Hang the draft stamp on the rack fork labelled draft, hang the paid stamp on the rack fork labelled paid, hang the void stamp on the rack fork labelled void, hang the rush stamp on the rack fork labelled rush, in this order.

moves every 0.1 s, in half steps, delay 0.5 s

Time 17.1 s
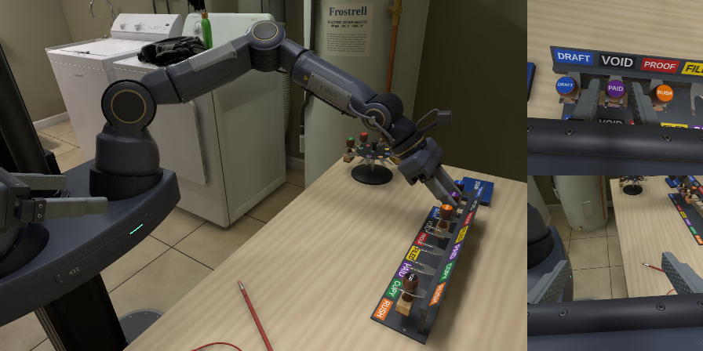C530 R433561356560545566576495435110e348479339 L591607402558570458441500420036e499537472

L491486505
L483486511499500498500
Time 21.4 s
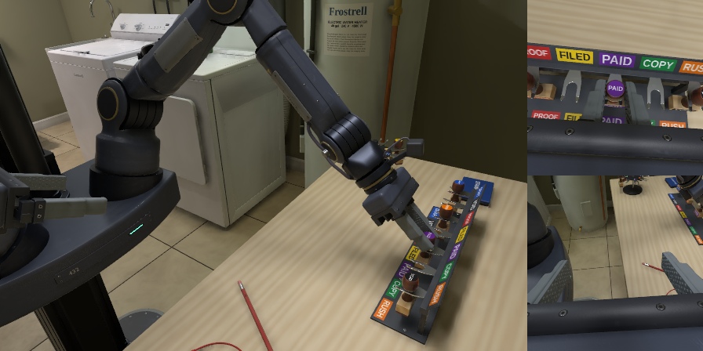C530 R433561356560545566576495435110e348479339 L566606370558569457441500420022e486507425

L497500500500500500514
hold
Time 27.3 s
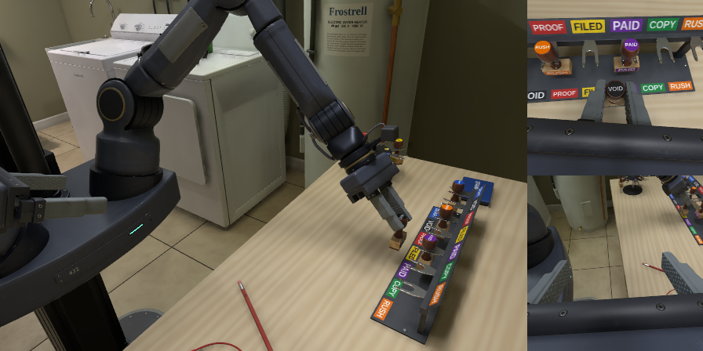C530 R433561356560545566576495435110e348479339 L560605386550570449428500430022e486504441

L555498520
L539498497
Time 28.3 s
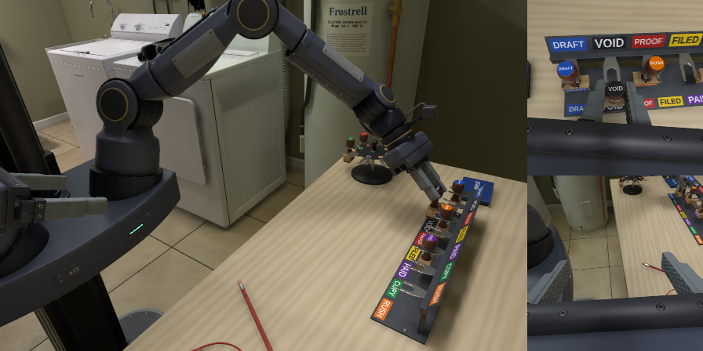C530 R433561356560545566576495435110e348479339 L584605407550570449428500430022e494515441

L517500483
L516498485
L513498487
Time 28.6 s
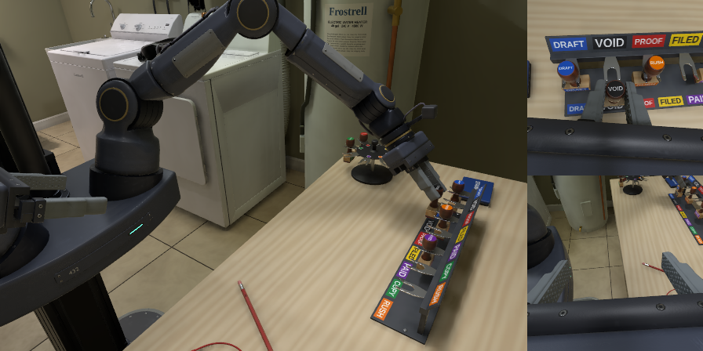C530 R433561356560545566576495435110e348479339 L584605407550570449428500430022e494515441

L509502492
L503504497
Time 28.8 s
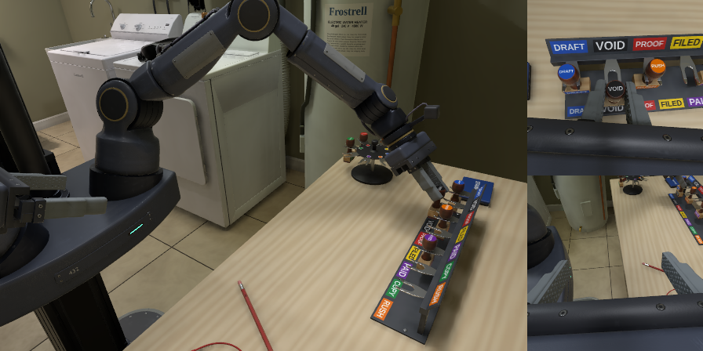C530 R433561356560545566576495435110e348479339 L586605406550570449428500430022e495516440

L500504500
hold
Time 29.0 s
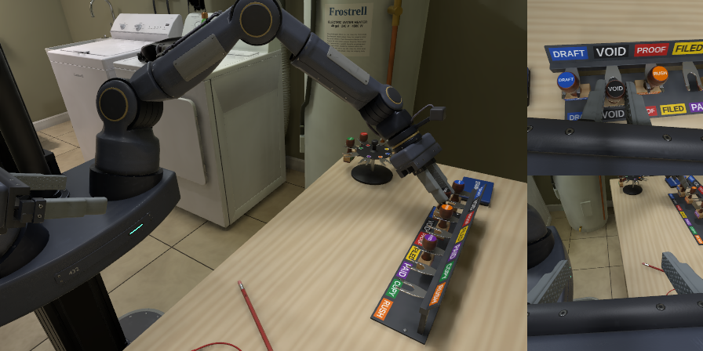C530 R433561356560545566576495435110e348479339 L588606404550570449428500430022e496518438

L497500500
hold
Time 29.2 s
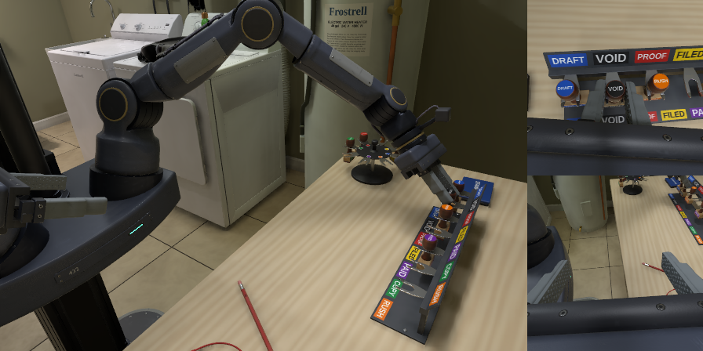C530 R433561356560545566576495435110e348479339 L590606403550570449428500430022e496519437

L497500500500500500514
hold
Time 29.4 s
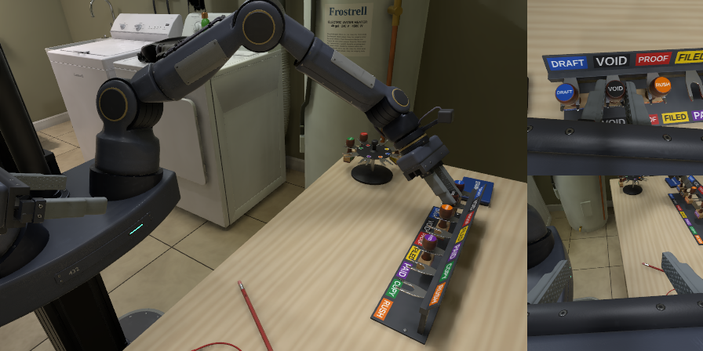C530 R433561356560545566576495435110e348479339 L590606402550570449428500430022e497520436

hold
hold
hold
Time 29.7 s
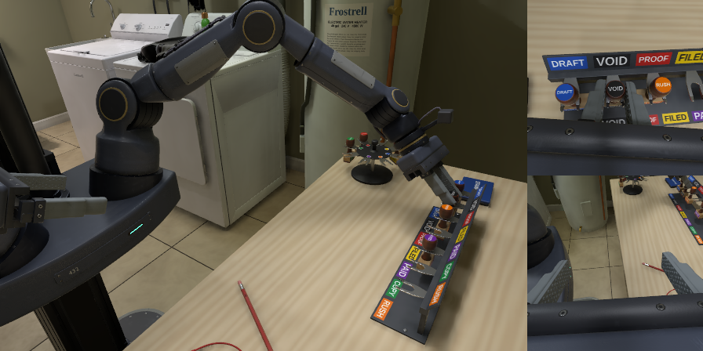C530 R433561356560545566576495435110e348479339 L590606402550570449428500430022e497520437

hold
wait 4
L498496501
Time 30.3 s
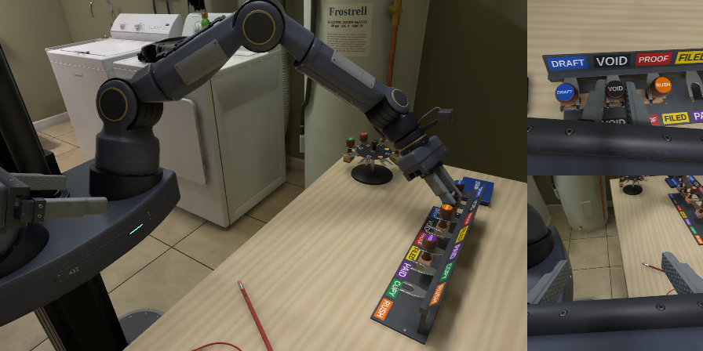C530 R433561356560545566576495435110e348479339 L590606402550570449428500430022e497520437

L492490506
L487482513
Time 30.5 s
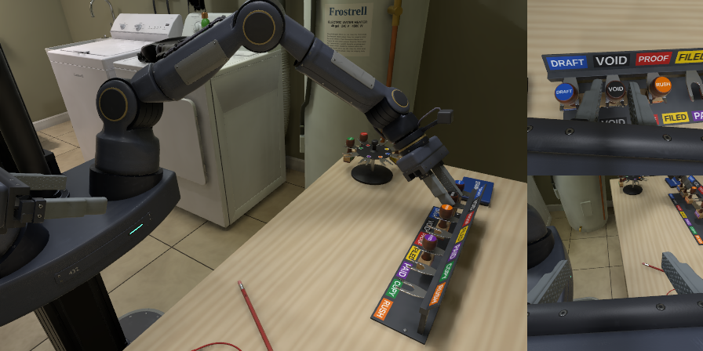C530 R433561356560545566576495435110e348479339 L590607402550570449428500430036e497520437

L478470520
L470462524
L458460511
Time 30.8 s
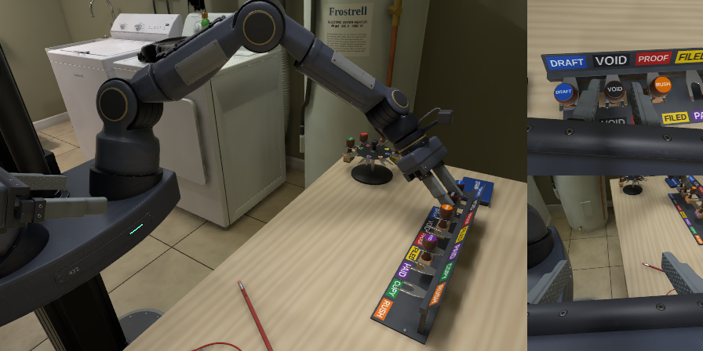C530 R433561356560545566576495435110e348479339 L590607402550570449428500430036e497520437

L450464492
L451478468
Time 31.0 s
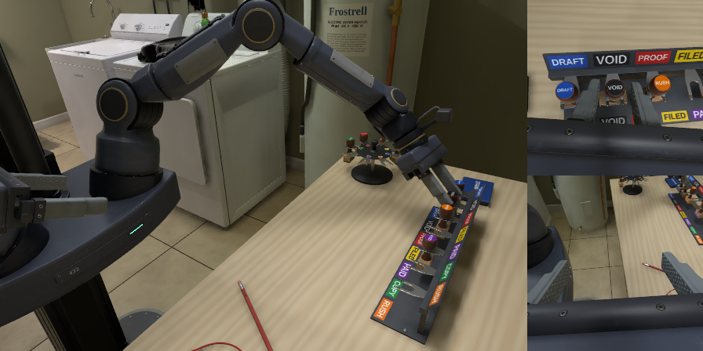C530 R433561356560545566576495435110e348479339 L589606403550570449428500430036e497520437

L461494455
L481508461501500502500
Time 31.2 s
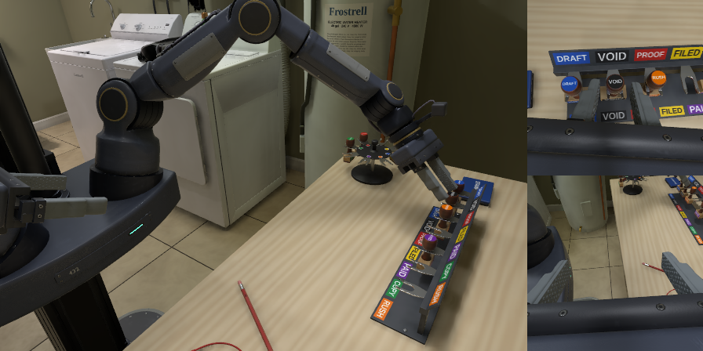C530 R433561356560545566576495435110e348479339 L587602405550570449428500430036e495516439

L496512475
L501508489
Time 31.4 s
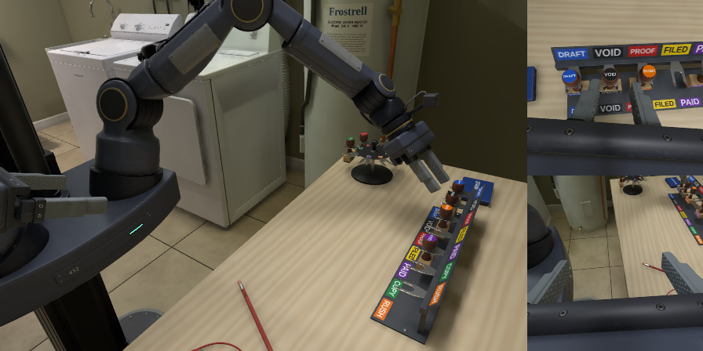C530 R433561356560545566576495435110e348479339 L583598406550570449428500430036e492511440

hold
hold
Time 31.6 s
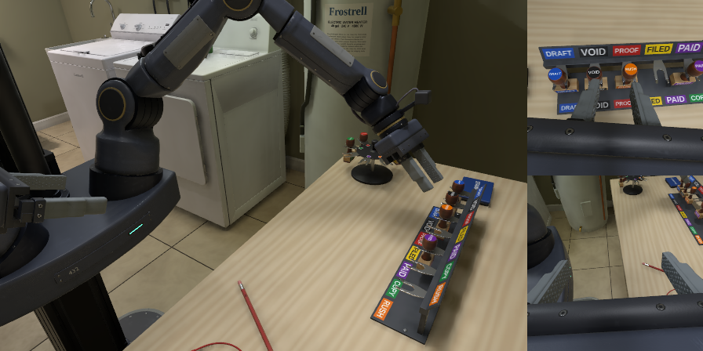C530 R433561356560545566576495435110e348479339 L579597403550570449428500430036e488507441

hold
L503506495
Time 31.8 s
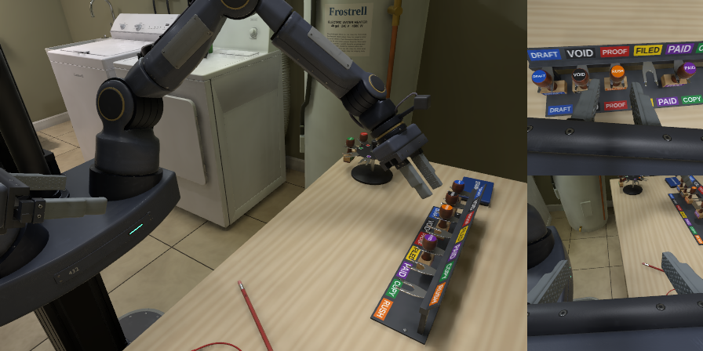C530 R433561356560545566576495435110e348479339 L576598398550570449428500430036e488506439

L508516488
L516526482
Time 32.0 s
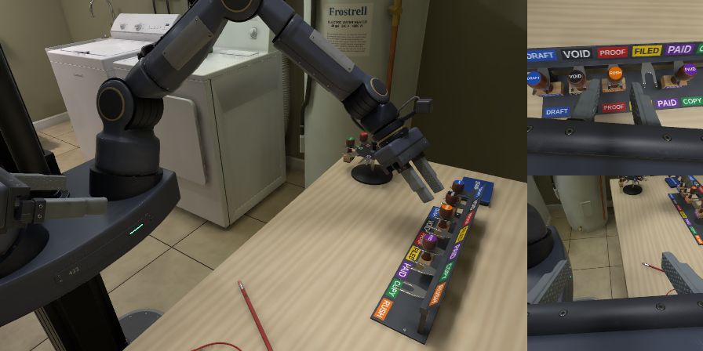C530 R433561356560545566576495435110e348479339 L577599397550570449428500430036e488507438

L521530478
L519526479
L513520484
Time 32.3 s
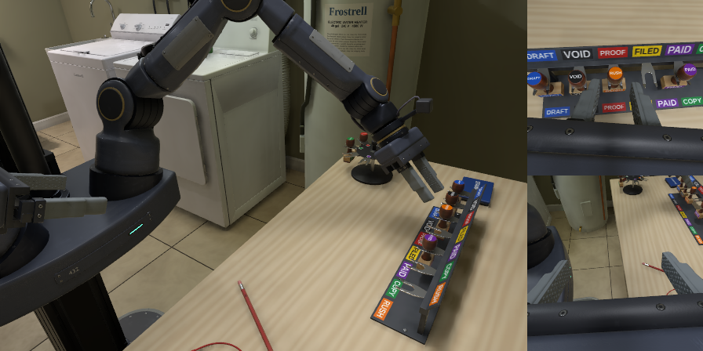C530 R433561356560545566576495435110e348479339 L577599397550570449428500430036e488507438

L505508493
hold
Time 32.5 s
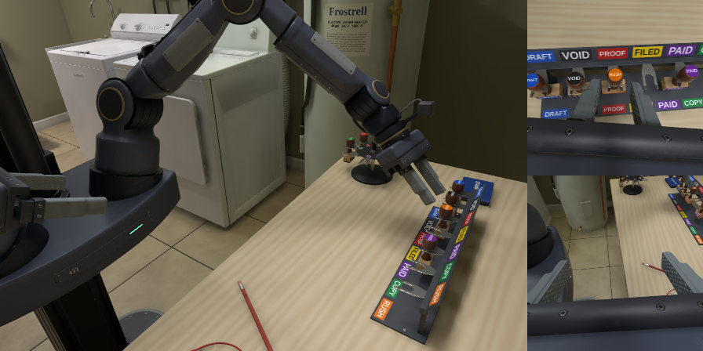C530 R433561356560545566576495435110e348479339 L578600396550570449428500430036e490508437

hold
hold
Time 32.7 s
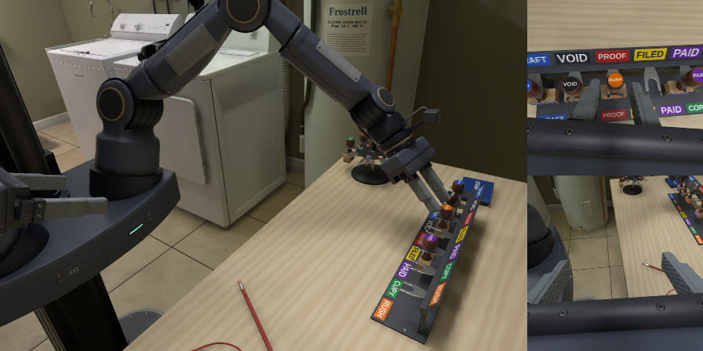C530 R433561356560545566576495435110e348479339 L580604394550570449428500430036e492512435

L498498501500500500464
hold
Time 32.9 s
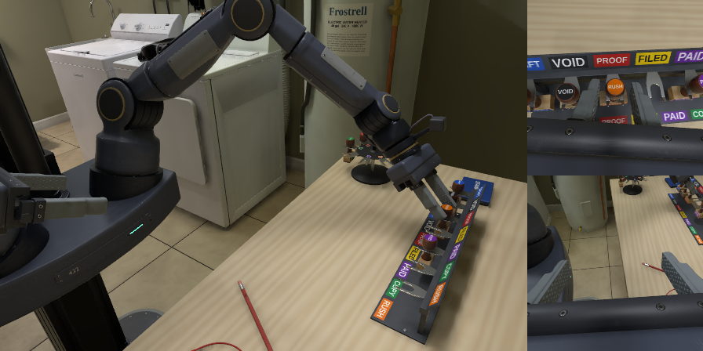C530 R433561356560545566576495435110e348479339 L582606392550570449428500430036e493515433

hold
hold
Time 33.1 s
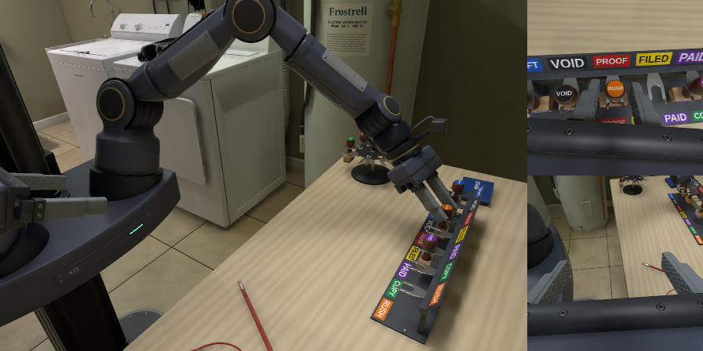C530 R433561356560545566576495435110e348479339 L582607391550570449428500430036e494515433

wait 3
L498494501
L497490503
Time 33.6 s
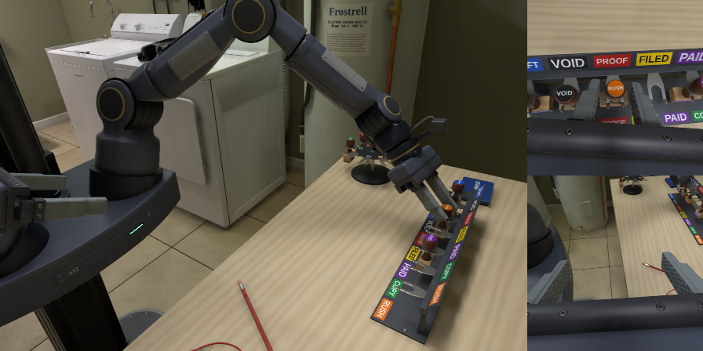C530 R433561356560545566576495435110e348479339 L582607392550570449428500430036e494515433

L486488509
L475488517
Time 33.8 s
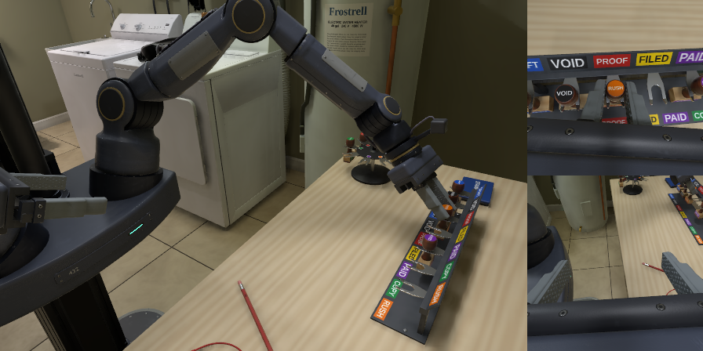C530 R433561356560545566576495435110e348479339 L582607391550570449428500430022e494515433

L466494525
L460500527e489478527
L448500519e483474529
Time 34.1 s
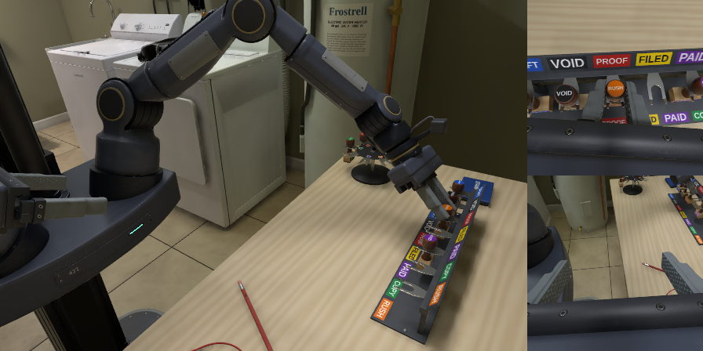C530 R433561356560545566576495435110e348479339 L582607391550570449428500430022e494515433

L436498503e481472531
L432498470e482476519
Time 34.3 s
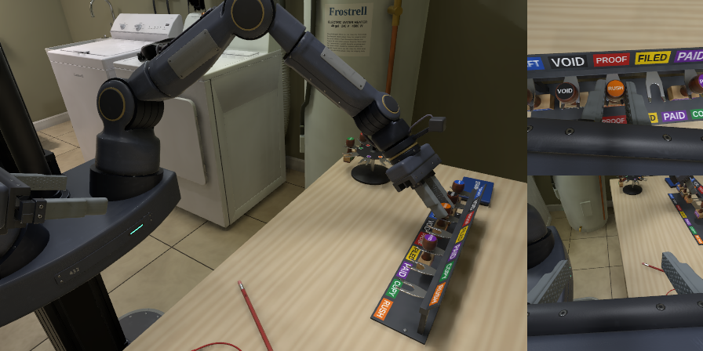C530 R433561356560545566576495435110e348479339 L581605393550570449428500430022e493514434

L433498439e489484509
L440500425e494492502
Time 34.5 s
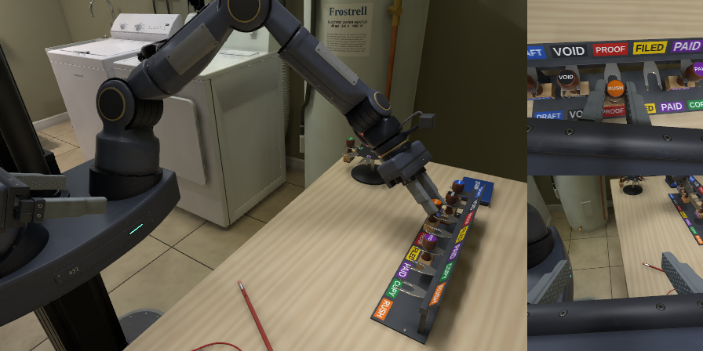C530 R433561356560545566576495435110e348479339 L577605395550570449428500430022e492511437

L443500430e490490475
L439500428e476482429
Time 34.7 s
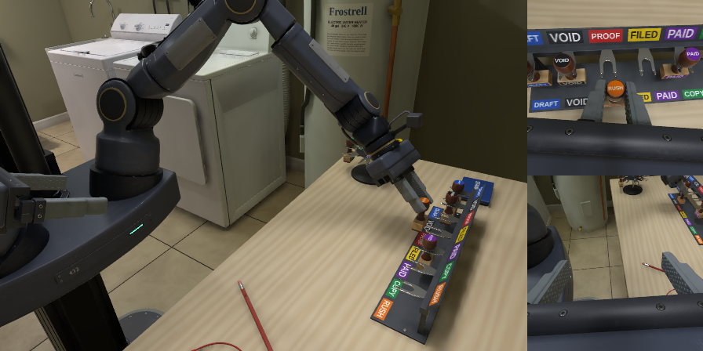C530 R433561356560545566576495435110e348479339 L572605397550570449428500430022e490509440

L437500422e464478401
L439498421e456480394
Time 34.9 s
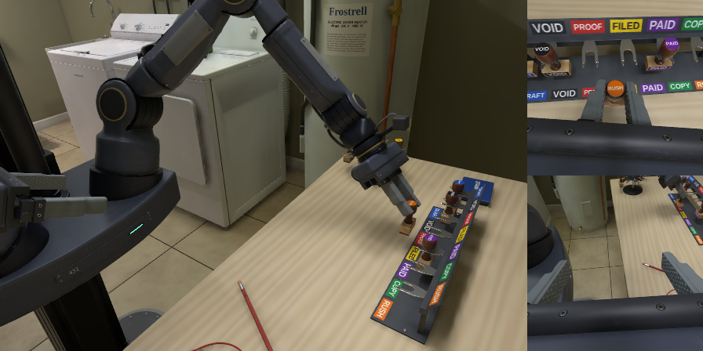C530 R433561356560545566576495435110e348479339 L564605392550570449428500430022e488506443

L439496421
L452496425
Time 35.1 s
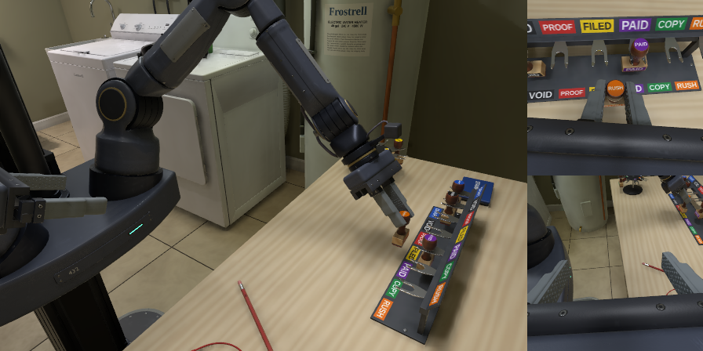C530 R433561356560545566576495435110e348479339 L559605385550570449428500430022e487505444

L473498429
L500500446
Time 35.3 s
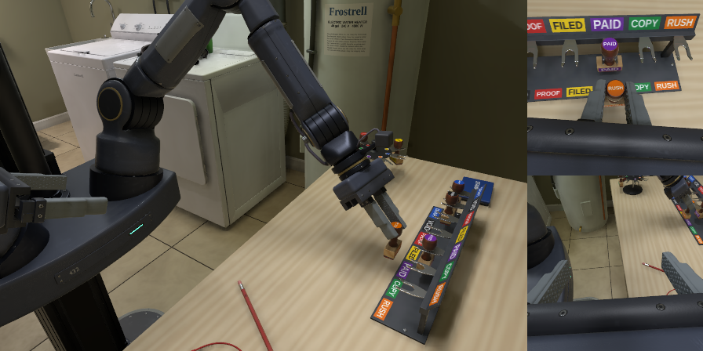C530 R433561356560545566576495435110e348479339 L552605377549570449428500430022e485503437

L514500466
L514498486
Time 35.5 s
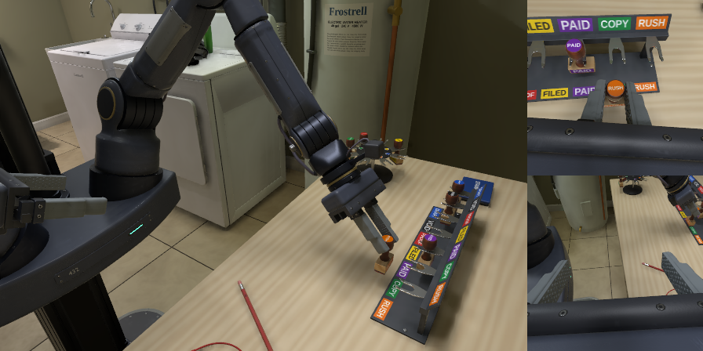C530 R433561356560545566576495435110e348479339 L546605368550570449428500430022e480500425

hold
hold
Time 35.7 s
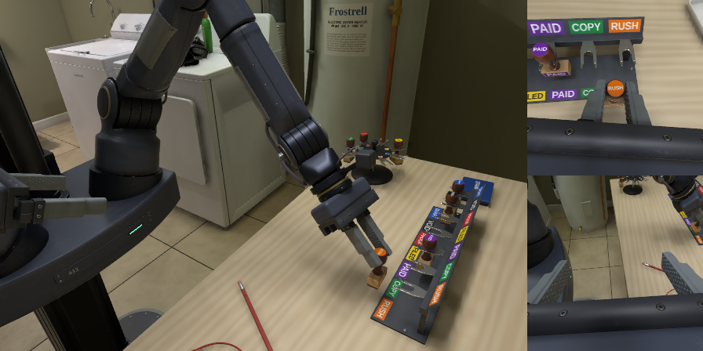C530 R433561356560545566576495435110e348479339 L541605360550570449428500430022e475499416

L500498500
L506498495
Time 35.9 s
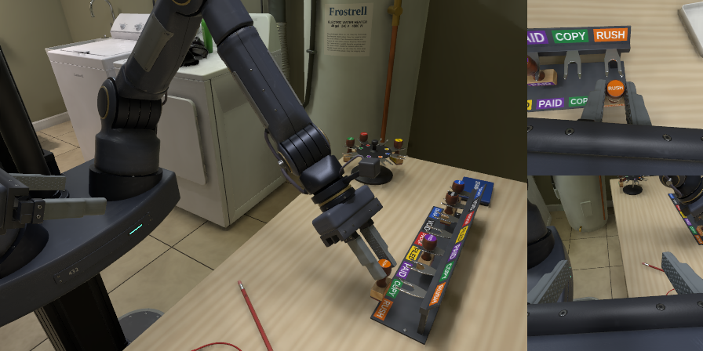C530 R433561356560545566576495435110e348479339 L542605354550570449428500430022e474501412

L512500493
L516500487
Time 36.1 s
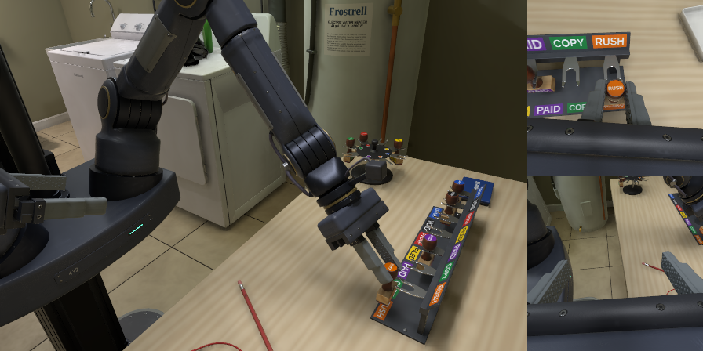C530 R433561356560545566576495435110e348479339 L543605353550570449428500430022e476502412

L519498485
L519498485
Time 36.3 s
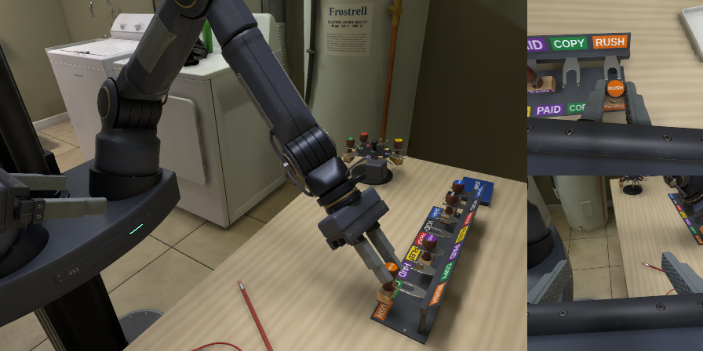C530 R433561356560545566576495435110e348479339 L543605353550570449428500430022e476502412

L514500489
L508502494
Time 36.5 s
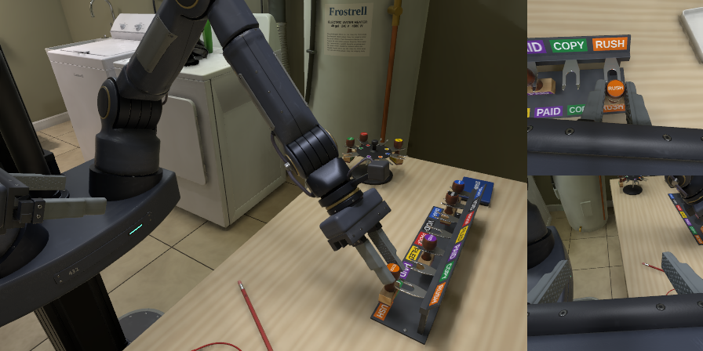C530 R433561356560545566576495435110e348479339 L544605352550570449428500430022e476502412

L503504497
hold
